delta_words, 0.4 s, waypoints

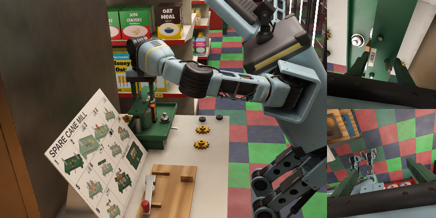R 272 442 1766, 0 100 0, 18 0 98, 110. L -119 583 1324, 0 100 -1, -99 0 17, 58. Base. Camera 741, -3 44 90, 100 7 0

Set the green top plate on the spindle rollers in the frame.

R right 0 L down 2 tipaway 0 close 10 B500500500
